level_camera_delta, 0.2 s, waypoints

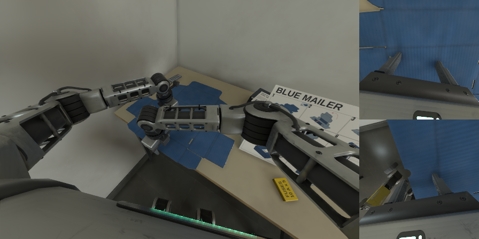R -77 481 239, 5 100 8, 55 -10 83, 66. L -40 476 425, 17 97 15, 66 0 -75, 89. Base. Head 12 52. Camera 1293, 0 78 62, 100 0 0

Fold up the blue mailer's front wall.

R502504504500500500501 L498511498500500500501 B500500500 E500499
